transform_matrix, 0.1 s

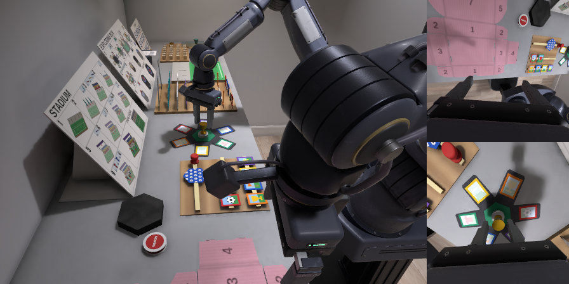R 461 -248 59, 0 0 -100, 78 -62 0, 42. L 383 371 254, 0 -26 -97, 0 -97 26, 110. Base. Camera 491 612 567, -6 -82 -57, -100 7 1
right matrix: 0.621 0.784 0.005 0.461 0.784 -0.621 0.002 -0.248 0.004 0.003 -1.000 0.059; gripper: 0.042
left matrix: 1.000 -0.005 -0.004 0.383 -0.006 -0.965 -0.262 0.371 -0.003 0.262 -0.965 0.254; gripper: 0.110
base: 0.000 0.000 0.000

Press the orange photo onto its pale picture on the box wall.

right matrix: 0.588 0.809 0.003 0.454 0.809 -0.588 0.002 -0.231 0.003 0.002 -1.000 0.082
left matrix: 1.000 -0.005 -0.004 0.383 -0.006 -0.965 -0.263 0.371 -0.003 0.263 -0.965 0.254
